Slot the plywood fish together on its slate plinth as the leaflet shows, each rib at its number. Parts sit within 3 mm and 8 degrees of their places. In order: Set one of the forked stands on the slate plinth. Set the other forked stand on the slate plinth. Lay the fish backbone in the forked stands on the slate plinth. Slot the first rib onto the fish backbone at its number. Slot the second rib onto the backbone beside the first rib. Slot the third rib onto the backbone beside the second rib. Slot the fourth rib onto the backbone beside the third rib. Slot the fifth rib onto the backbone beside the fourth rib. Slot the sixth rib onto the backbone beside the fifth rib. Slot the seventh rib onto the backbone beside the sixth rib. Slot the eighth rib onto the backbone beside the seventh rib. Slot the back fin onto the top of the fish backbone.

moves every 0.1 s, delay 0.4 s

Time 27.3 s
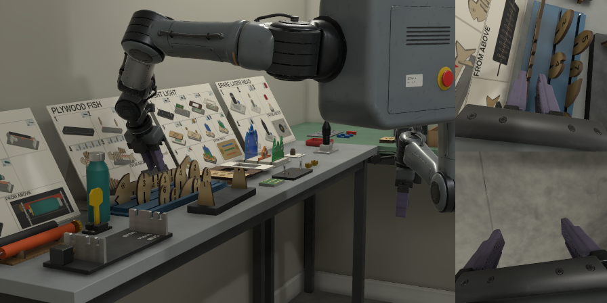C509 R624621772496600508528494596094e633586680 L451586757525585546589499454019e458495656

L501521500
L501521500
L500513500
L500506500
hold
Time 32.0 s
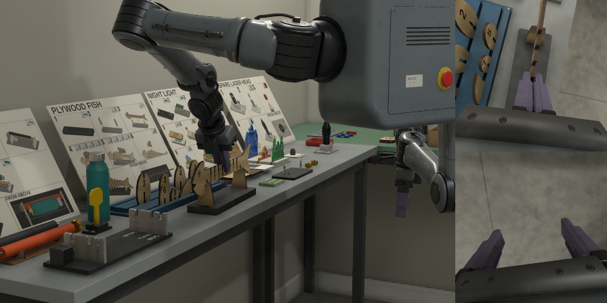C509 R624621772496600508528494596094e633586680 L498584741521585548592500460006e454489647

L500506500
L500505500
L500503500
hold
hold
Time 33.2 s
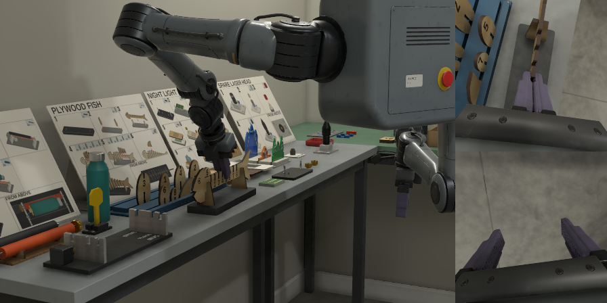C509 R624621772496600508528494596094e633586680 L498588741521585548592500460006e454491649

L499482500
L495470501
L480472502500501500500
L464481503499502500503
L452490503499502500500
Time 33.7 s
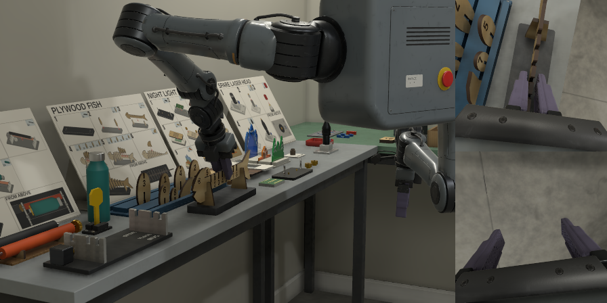C509 R624621772496600508528494596094e633586680 L498588741521585548592500460016e454491648

L446498504499502500500e497497491
L444505504499503501500
L447510505500503501500
L457516503500502500500
L470517502e499518505
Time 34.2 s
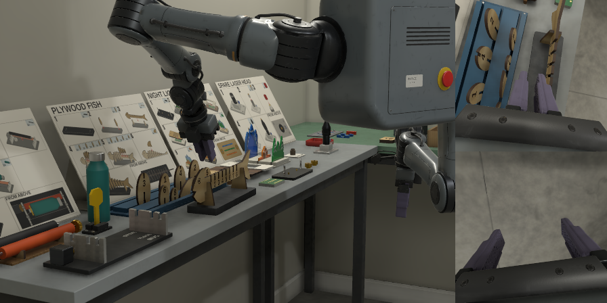C509 R624621772496600508528494596094e633586680 L484576742522585547591500458016e452486642

L485511501e499512502
L495504500500500501500e499504499
Le500501500
hold
L501502500
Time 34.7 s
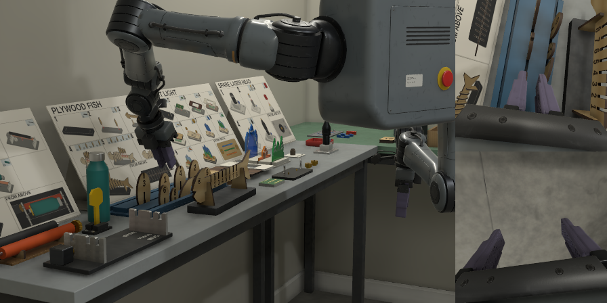C509 R624621772496600508528494596094e633586680 L459582743524586545589499454019e452490642

L501510500
L500518500
L500518500
L500511500
L500505500
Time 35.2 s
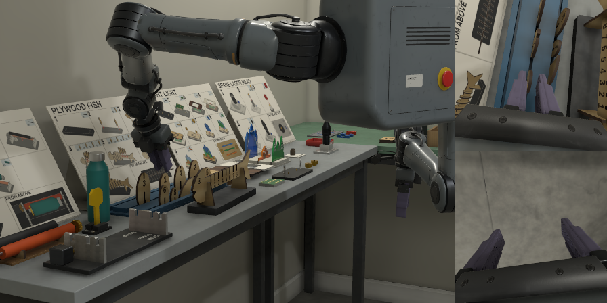C509 R624621772496600508528494596094e633586680 L457583743523586545589500454019e452492642

hold
hold
L500500500500500500481
hold
hold
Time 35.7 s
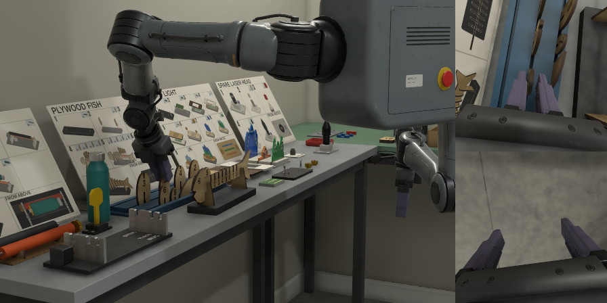C509 R624621772496600508528494596094e633586680 L458590743523586545589500454019e452495644

hold
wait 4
L500484500
L502466499500498500500
L506454496500490500500
L511453492500481500500
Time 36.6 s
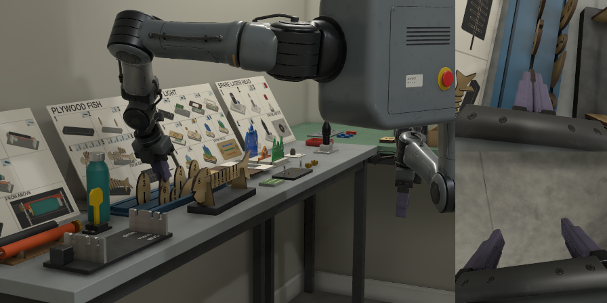C509 R624621772496600508528494596094e633586680 L458590743523586545589500454005e452495644

L516459489500475500500
L519469487499472499500
L519483486499470499500e501487494
L518494486500469500500e503489503
L518499485500469500500
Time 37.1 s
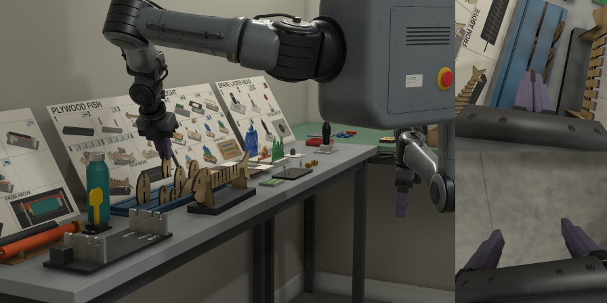C509 R624621772496600508528494596094e633586680 L460572741516586549595500468005e450487636

L519500485500469500500
L519500485500470500500
L519501484499470500500
L520500483499469500500e524483542
L520500483499469500500e534472545
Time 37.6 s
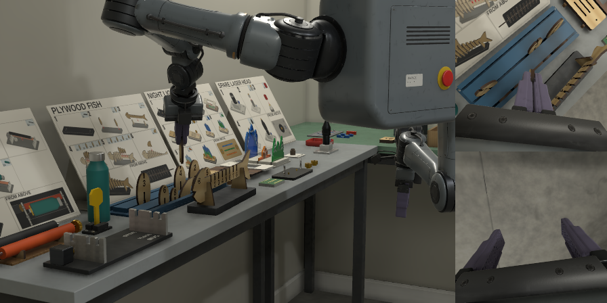C509 R624621772496600508528494596094e633586680 L470564733488586550597499524005e451481634

L520501483499469500500e543465544
L519501483499471500500e547466539
L514502487499478500500e536477527
L507505492499487500500e522489516
L503510496499494500500e513495510
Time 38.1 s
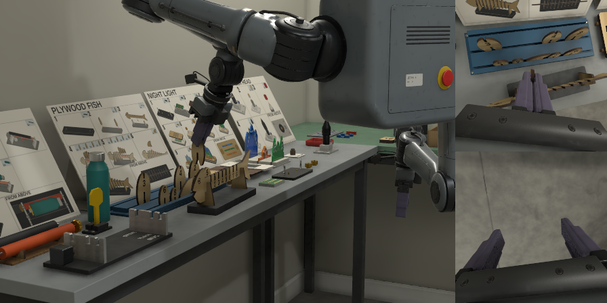C509 R624621772496600508528494596094e633586680 L481564725463586536568499573005e461472653

L501512499e507500507
L501509500e502502504
hold
hold
hold
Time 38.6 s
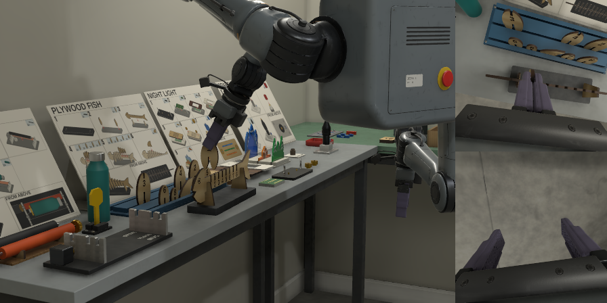C509 R624621772496600508528494596094e633586680 L487566719453586521540500592005e477462666

L500501501
L499503500
L499505500
L500506500
L500506500
L500505500
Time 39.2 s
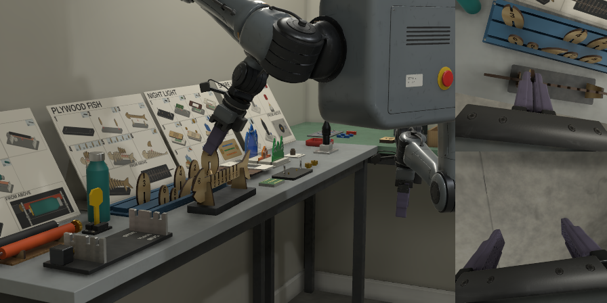C509 R624621772496600508528494596094e633586680 L488568719453586520540500592005e478462668

L500505500
L500506500
L500506500
L500505500
L500505500
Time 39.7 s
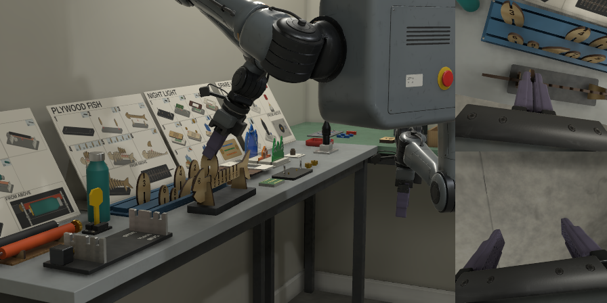C509 R624621772496600508528494596094e633586680 L487571719453586520540500592005e478464669

L500506500
L500506500
L500506500
L500505500
L500505500
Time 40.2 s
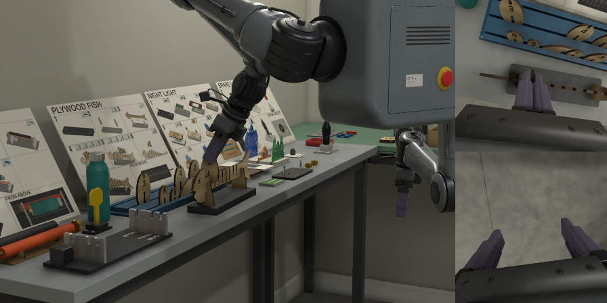C509 R624621772496600508528494596094e633586680 L487574719453586520540500592005e478467670

L500505500
L500506500
L500506500
L500506500
L500505500
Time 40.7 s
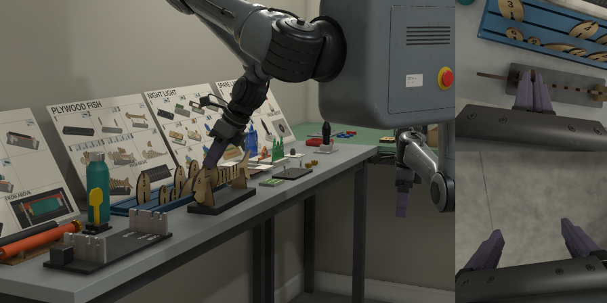C509 R624621772496600508528494596094e633586680 L487578719453586520540500592005e478469671

L500505500
L500505500
hold
hold
L500500500500500500510
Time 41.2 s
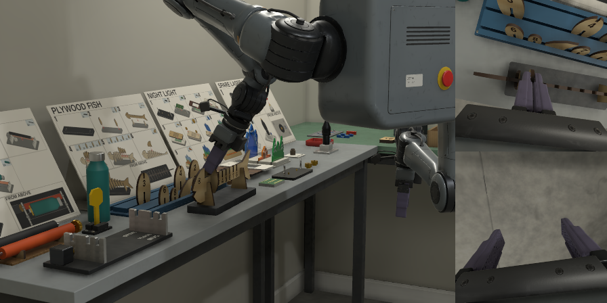C509 R624621772496600508528494596094e633586680 L487581719453586520540500592005e478471672

hold
hold
hold
hold
hold
hold
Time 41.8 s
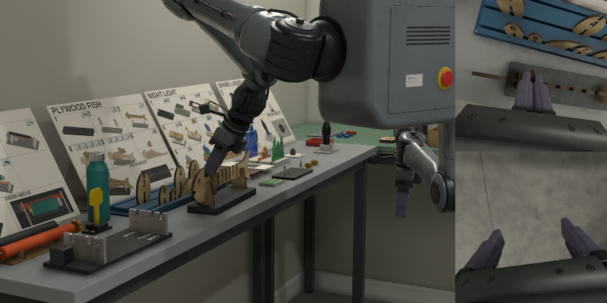C509 R624621772496600508528494596094e633586680 L487582719453586520540500592005e478472673

L500489500
L500474500e501480490
L498471507500505500500
L497479516500511500503
L495489526500519500500
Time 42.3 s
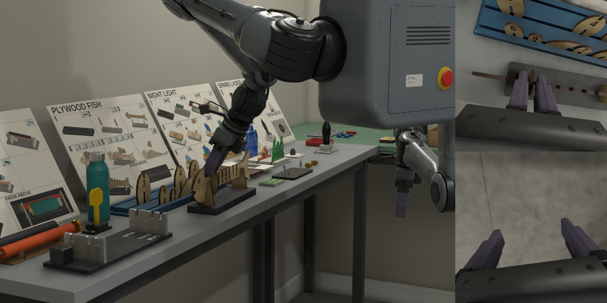C509 R624621772496600508528494596094e633586680 L487582719453586520540500592015e478472673

L493495535501526500500
L493499540501529500500
L493500541501531500500e477516484
L493500541501531500500e478518485
L493500540501531500500e480521487
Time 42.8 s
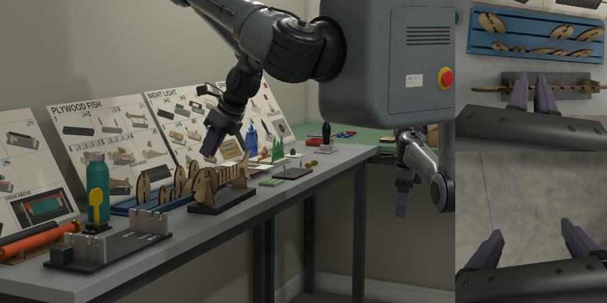C509 R624621772496600508528494596094e633586680 L486571728459586530559500581015e476465666

L494500540502531500500e484521491
L493500539502531500500
L494500539501531500500e495519503
L494501539501531500500e499522509
L494507538501531499500e507521518
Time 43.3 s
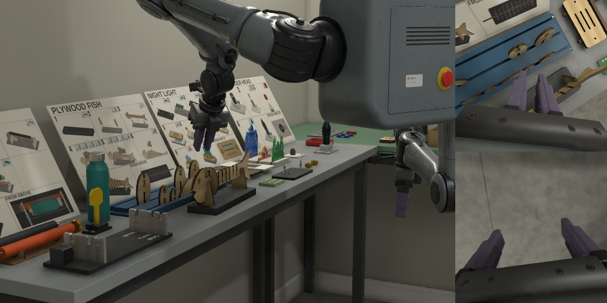C509 R624621772496600508528494596094e633586680 L482570750482586548593500536018e466472659

L495514537501531499500
L496520531501526500500
L497522523501520500500
L498516513501512500500
L499507505
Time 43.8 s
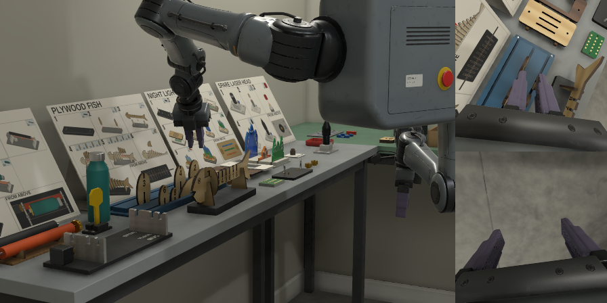C509 R624621772496600508528494596094e633586680 L478572771512585551598499478018e465483663

hold
hold
L501511500
L501520500
L501519500
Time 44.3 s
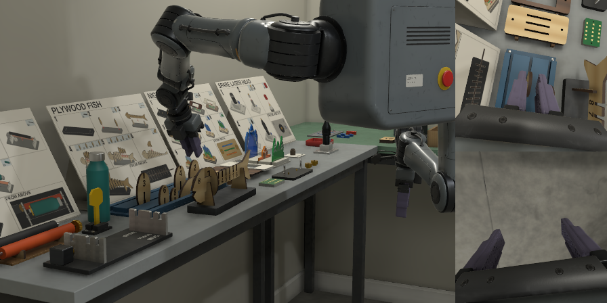C509 R624621772496600508528494596094e633586680 L476580779525584548589500454018e472493674

L500512500
L500506500
L500502500
hold
L500500500500500500482
